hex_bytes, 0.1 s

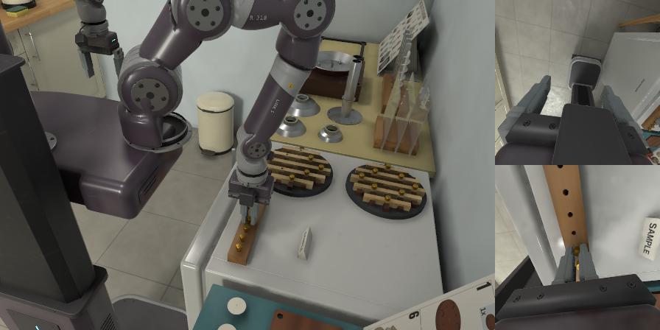R 26 655 630, -1 100 0, 97 0 -26, 12. L -395 473 1005, 0 100 0, 96 0 -27, 94. Base. Camera 704, 2 62 79, 100 -3 0

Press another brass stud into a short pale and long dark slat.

800800800800800800FFF800800800800800800000800800800
